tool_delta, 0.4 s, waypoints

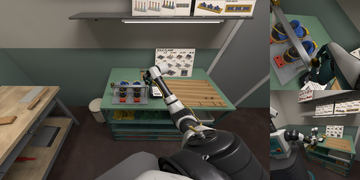R 95 540 609, 0 100 0, -49 0 87, 15, tips 16 26 107, 17 66 108, 7 45 63, -10 43 56, -22 42 51. Base. Head -30 45. Camera 710, 0 71 71, 100 0 0

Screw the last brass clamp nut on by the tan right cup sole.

R502501501500500501486t501506498i501491496m500500500r500500500l501499500 B500500500 E501500
